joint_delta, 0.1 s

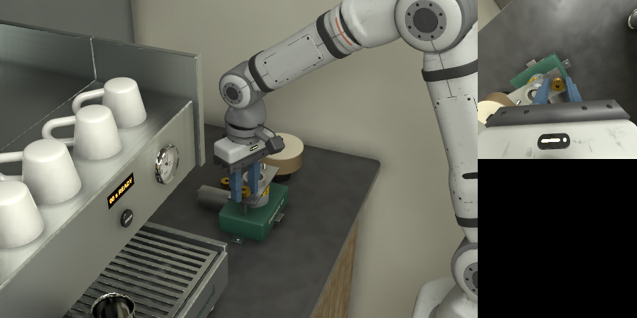R joints 12 17 112 0 51 -165, 516 -95 101, 0 0 -100, 44 90 0, 32. Torso joints 502. Base. Camera 121 906 864, 32 -78 -54, -93 -37 0

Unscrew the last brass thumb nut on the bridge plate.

R499501497498504700503 B500500500
